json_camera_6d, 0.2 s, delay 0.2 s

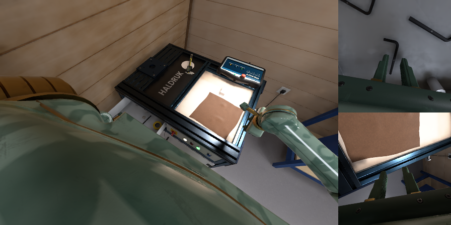R 380 53 543, 24 14 96, 53 -85 0, 33. L -346 137 767, 0 50 86, 62 68 -39, 26. Base. Head 34 60. Camera 1520, 0 -50 -87
{"right": {"position": [0.380, 0.053, 0.543], "rotation": [-0.817, -0.505, 0.278, 0.525, -0.851, -0.002], "gripper": 0.033}, "left": {"position": [-0.346, 0.137, 0.767], "rotation": [0.783, -0.537, 0.313, 0.622, 0.678, -0.393], "gripper": 0.026}, "base": [0.000, 0.000, 0.000], "head": [0.602, 1.050]}

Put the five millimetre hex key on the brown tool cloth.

{"right": {"position": [0.380, 0.053, 0.543], "rotation": [-0.817, -0.505, 0.278, 0.526, -0.851, -0.002], "gripper": 0.033}, "left": {"position": [-0.345, 0.142, 0.777], "rotation": [0.783, -0.538, 0.312, 0.622, 0.678, -0.391], "gripper": 0.026}, "base": [0.000, 0.000, 0.000], "head": [0.601, 1.050]}
